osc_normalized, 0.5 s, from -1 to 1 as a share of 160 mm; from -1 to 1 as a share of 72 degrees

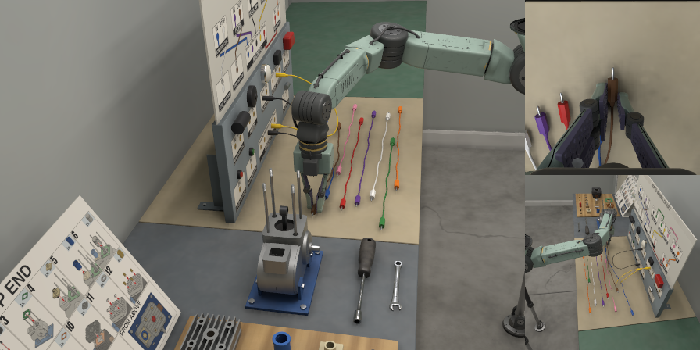R 724 341 20, 1 0 -100, 100 -1 1, 12. Base. Camera 513 1501 812, 24 -82 -52, -97 -23 -8

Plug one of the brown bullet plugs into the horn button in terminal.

[0.000, 0.001, 0.063, 0.005, 0.005, -0.007, 1.00, 0.000, 0.000, 0.000]
